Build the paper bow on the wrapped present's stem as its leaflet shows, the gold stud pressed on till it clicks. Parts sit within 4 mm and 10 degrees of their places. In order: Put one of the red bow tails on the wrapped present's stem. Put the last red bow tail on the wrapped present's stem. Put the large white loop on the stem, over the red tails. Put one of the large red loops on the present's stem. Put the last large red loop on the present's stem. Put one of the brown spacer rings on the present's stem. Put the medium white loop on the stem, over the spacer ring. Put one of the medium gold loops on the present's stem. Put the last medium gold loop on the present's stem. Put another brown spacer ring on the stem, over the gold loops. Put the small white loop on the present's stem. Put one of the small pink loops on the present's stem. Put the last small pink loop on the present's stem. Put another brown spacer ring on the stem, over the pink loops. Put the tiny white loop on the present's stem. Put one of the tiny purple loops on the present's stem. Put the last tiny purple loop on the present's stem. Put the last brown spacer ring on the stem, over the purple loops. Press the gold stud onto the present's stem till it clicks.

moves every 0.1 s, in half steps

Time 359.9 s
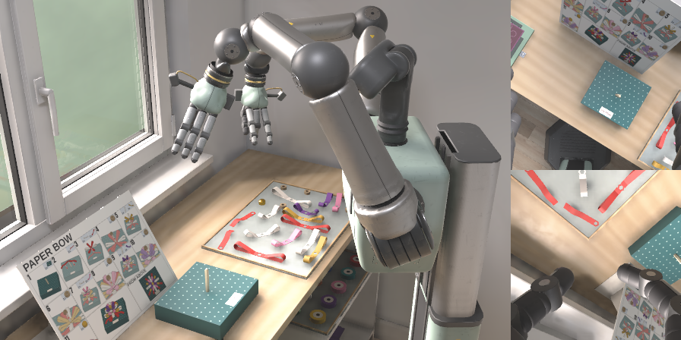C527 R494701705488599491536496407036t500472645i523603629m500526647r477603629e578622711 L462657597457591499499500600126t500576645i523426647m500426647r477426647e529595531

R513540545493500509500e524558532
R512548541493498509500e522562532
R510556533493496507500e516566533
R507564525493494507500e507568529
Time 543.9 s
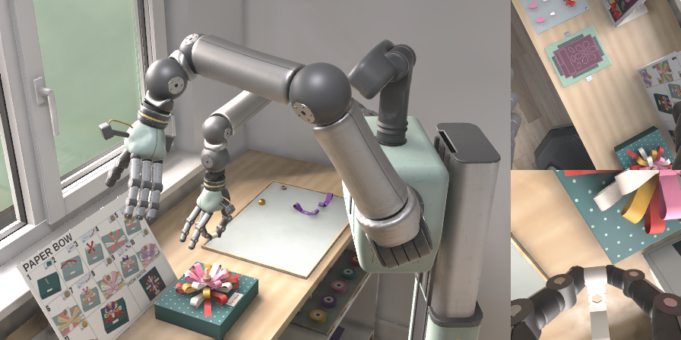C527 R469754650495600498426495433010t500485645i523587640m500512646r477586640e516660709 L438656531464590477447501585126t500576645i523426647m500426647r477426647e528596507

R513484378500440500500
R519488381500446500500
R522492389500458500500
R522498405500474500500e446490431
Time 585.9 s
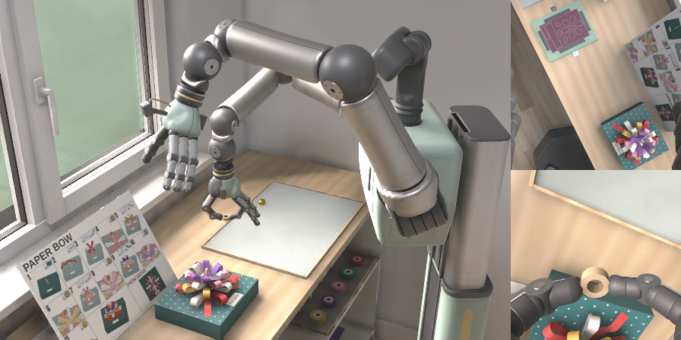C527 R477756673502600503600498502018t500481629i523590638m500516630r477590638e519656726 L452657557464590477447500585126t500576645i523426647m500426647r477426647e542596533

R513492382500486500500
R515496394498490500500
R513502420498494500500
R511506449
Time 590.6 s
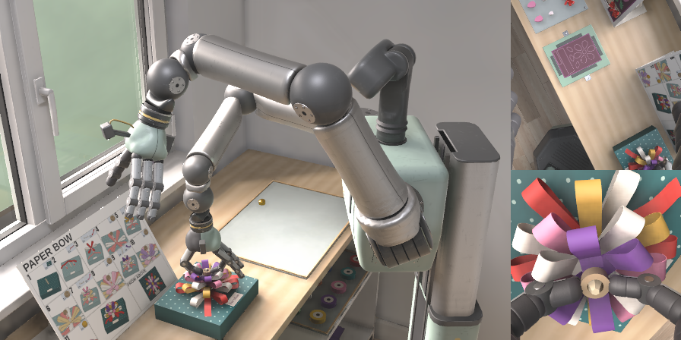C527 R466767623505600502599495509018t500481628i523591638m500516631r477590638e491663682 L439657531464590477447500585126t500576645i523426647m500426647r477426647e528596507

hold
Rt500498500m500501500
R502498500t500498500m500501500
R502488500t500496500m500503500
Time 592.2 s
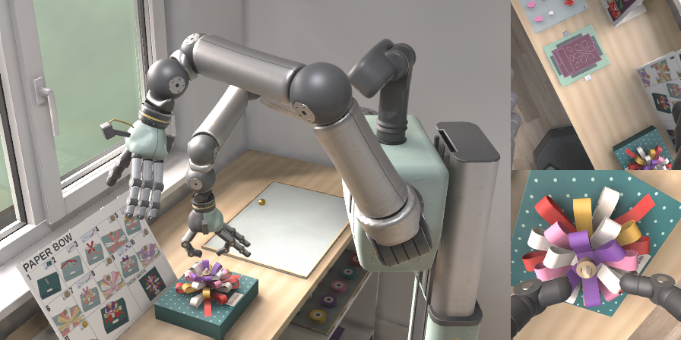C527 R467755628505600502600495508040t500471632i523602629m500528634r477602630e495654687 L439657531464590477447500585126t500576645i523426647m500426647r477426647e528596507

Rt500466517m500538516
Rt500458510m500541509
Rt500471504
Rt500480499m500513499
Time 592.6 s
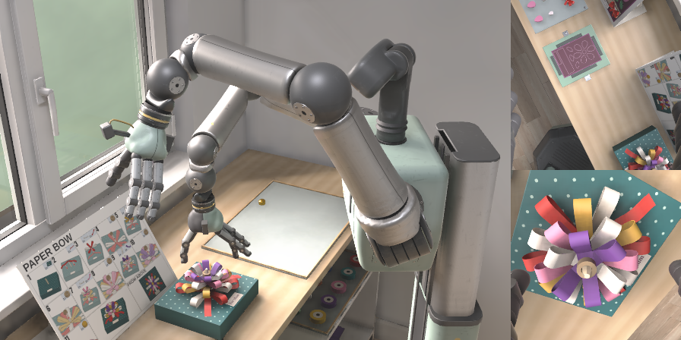C527 R467755628505600502600495508124t500430646i523602629m500572647r477603629e495654687 L439657531464590477447500585126t500576645i523426647m500426647r477426647e528596507

Rt500491498
hold
R502498500t500501499m500498500
R499498508t500505500m500495500
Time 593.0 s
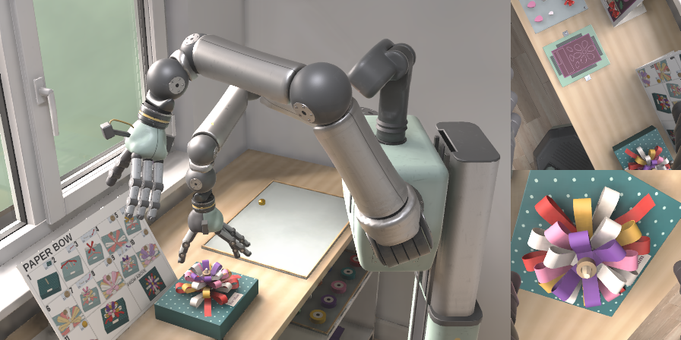C527 R467755628505600502600495509126t500426645i523602629m500573647r477603629e495654687 L439657531464590477447500585126t500576645i523426647m500426647r477426647e528596507

R496496523t500508500m500492500
R495498543t500510500m500490500
R491500561t500510499m500490499
R489502584t500509499m500490499
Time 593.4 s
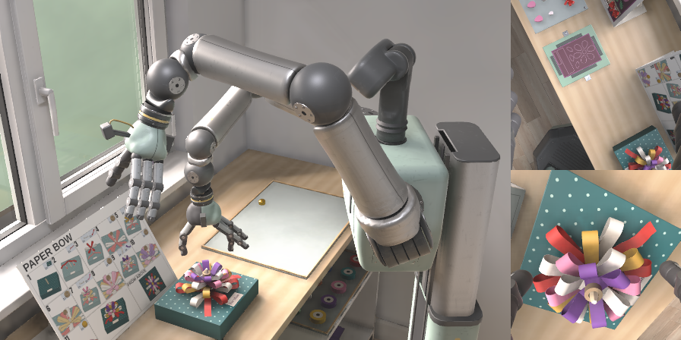C527 R466755636505600502600495508108t500436645i523602629m500562647r477603629e499655693 L439657531464590477447500585126t500576645i523426647m500426647r477426647e528596507

R488502598500498502500t500507500m500490500
R489504604t500506500m500489500e548504553
R491506606500498504500t500506500m500489500e550504549
R495508605t500507500m500488500e552508549
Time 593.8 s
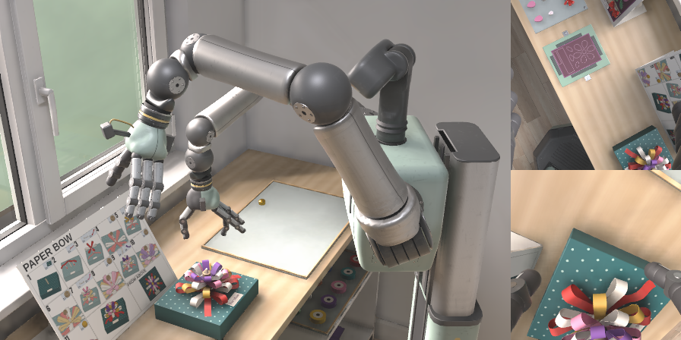C527 R463756662504600501599496510085t500444645i523602629m500547647r477603629e510656705 L439657532464590477447500585126t500576645i523426647m500426647r477426647e528596507

R497508607500500502500t500508500m500489500e549510543
R501508606500500502500t500508500m500488500e548514539
R505508604500498502500t500509500m500488500e548512535
R511510603500498502500t500509500m500494500
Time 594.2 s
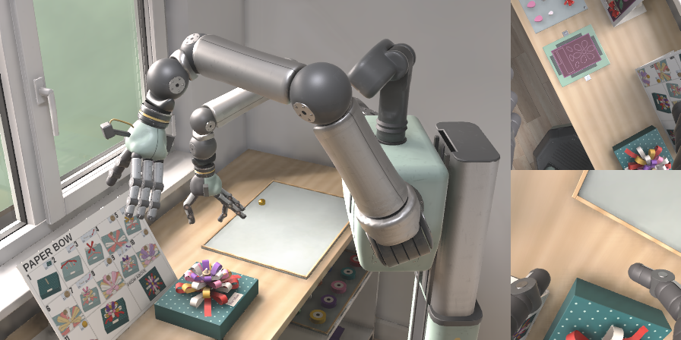C527 R463759685503600500599497511063t500453645i523602629m500534647r477603629e522659714 L439657532464590477447500585126t500576645i523426647m500426647r477426647e528596507

R513514603t500509500m500495500
R519520601502498504500t500509500m500496500
R523524600t500509500
R529526599t500510500
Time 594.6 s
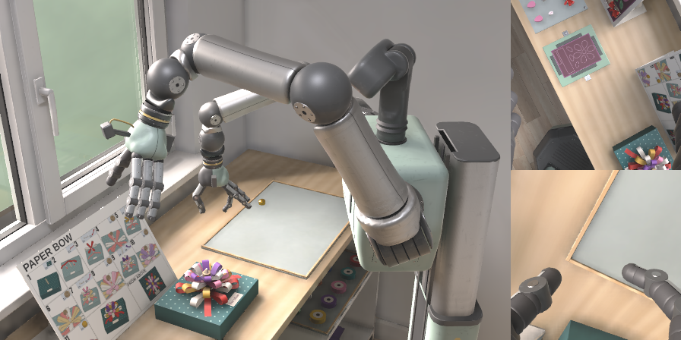C527 R467764708502600501599498512050t500462645i523602629m500530647r477603629e532663720 L439657532464590477447500585126t500576645i523426647m500426647r477426647e528596507

R533526599500500502500t500505499i500499501m500491498r500499501
R538522594500498502500t500501500i500501500m500499500r500499500
R547516596500498502500t500502499m500501500r500499500e548526519
R552510593t500503500r500501499e550526519
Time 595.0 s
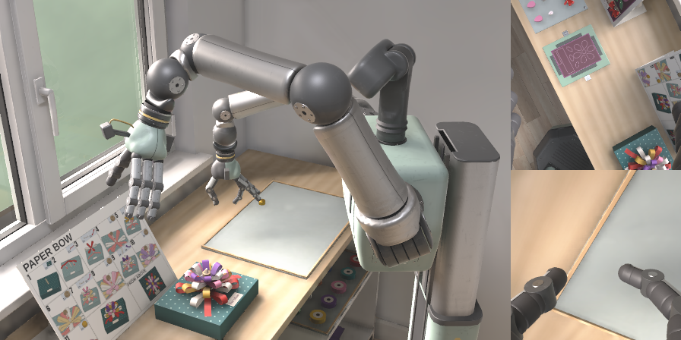C527 R476769729501600499599499513043t500466645i523603629m500527646r477601630e542668724 L439657532464590477447500585126t500576645i523426647m500426647r477426647e528596507

R558506592502500502500
R562504588502500504500r500501500
R565506583
R571508579500498502500
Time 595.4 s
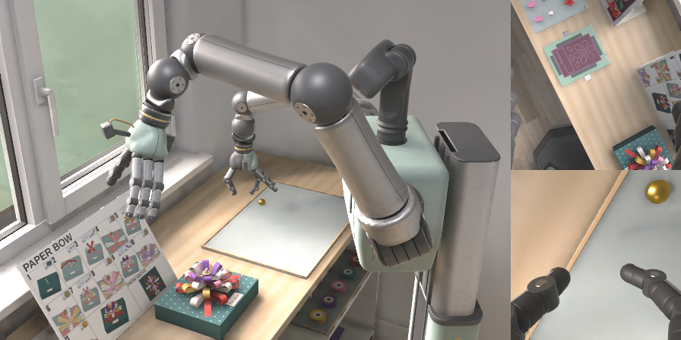C527 R487770746499600500599501514042t500469645i523602630m500528646r477603628e555673727 L439657532464590477447500585126t500576645i523426647m500426647r477426647e528597507

R574510572
R567512559
R557514546502500500500
R537514528
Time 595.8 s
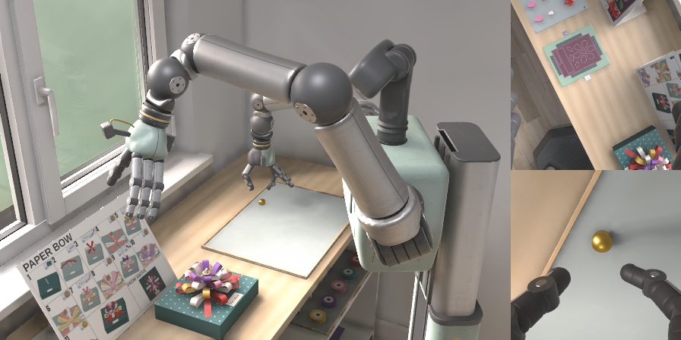C527 R502774761499600499599501515042t500469645i523601630m500528646r477603629e563676728 L439657532464590477447500585126t500576645i523426647m500426647r477426647e528597507

R521512512
R508506503
hold
hold
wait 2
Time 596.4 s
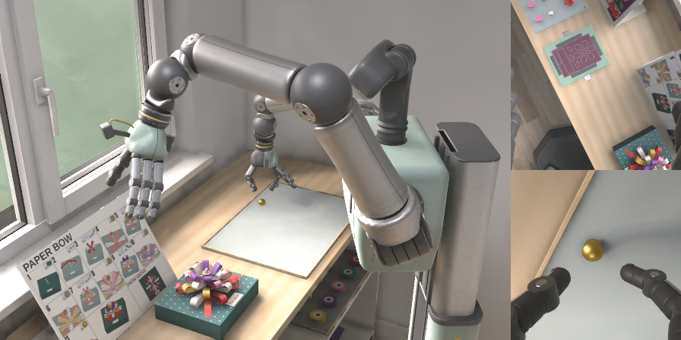C527 R504776762499600500599501515042t500469645i523601630m500528646r477603629e564676728 L439657532464590477447500585126t500576645i523426647m500426647r477426647e528597507

hold
R502498496
R499498494
R502496496
hold
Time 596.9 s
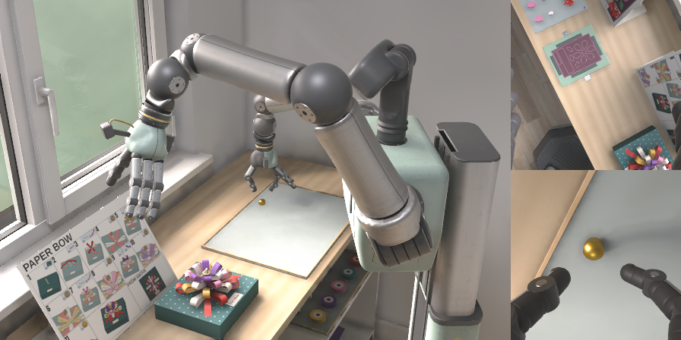C527 R503776762499600500599501515042t500469645i523601630m500528646r477603629e564676728 L439657532464590477447500585126t500576645i523426647m500426647r477426647e528597507

hold
R500512498t500501500i500501499m500499500
R498528500t500505500m500496500
R498542500
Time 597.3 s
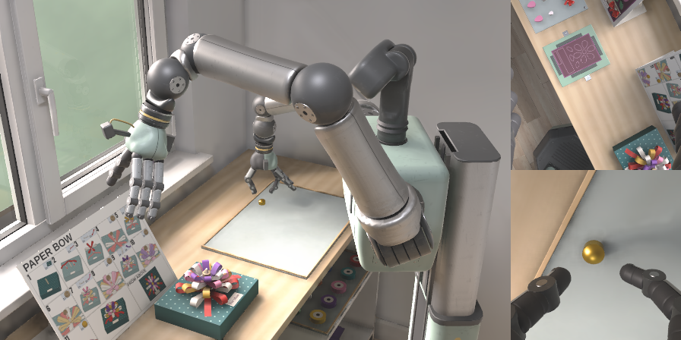C527 R503779762499600500599501515040t500470645i523601631m500527646r477603629e562676728 L439657532464590477447500585126t500576645i523426647m500426647r477426647e528597507

R498550500t500501500m500499500
R500542498t500506499i500501499m500491498r500499501
R502528498t500501500i500502498m500499500r500499500
R504512498t500505499i500502498m500494499
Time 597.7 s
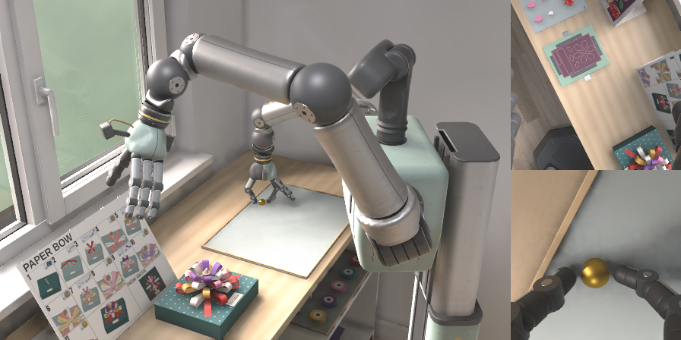C527 R503788762499600500599501515029t500475644i523600631m500521645r477602630e557676727 L438657532464590477447500585126t500576645i523426647m500426647r477426647e528597507

Rt500500501i500503497m500502502r500501499
Rm500503502r500502498
Rm500504502
Rt500501500i500502498m500502501r500503497
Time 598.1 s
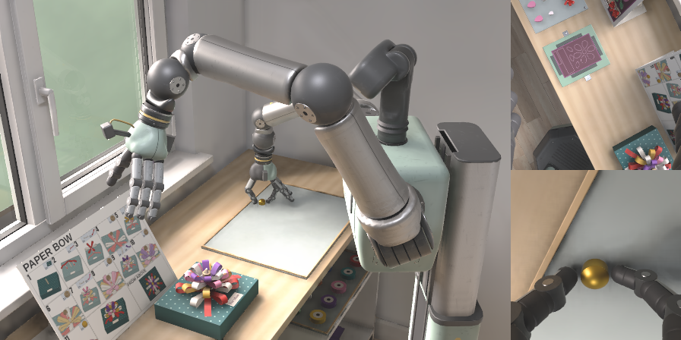C527 R503788762499600500599501515028t500475645i523600631m500521645r477599632e557676727 L439657531464590477447500585126t500576645i523426647m500426647r477426647e528597507

Rt500505500m500498501
hold
Rm500497501
Rt500506500m500497501
Rt500506500m500496501
